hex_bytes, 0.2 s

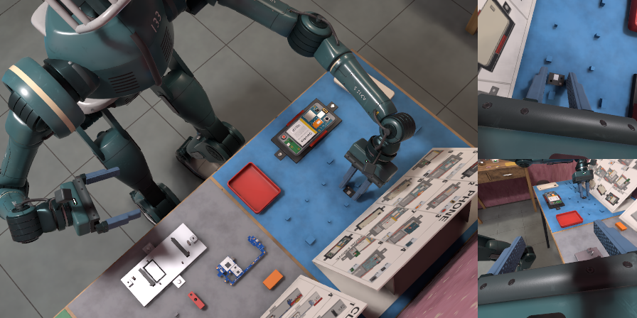R -308 1199 408, 85 32 41, 48 -18 -86, 110. L 197 1379 469, -42 82 -39, -69 -1 72, 31. Base. Camera 1400, -5 93 37, 100 5 0

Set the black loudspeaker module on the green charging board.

8008008008008008000007F4806820800800800B6B800800800
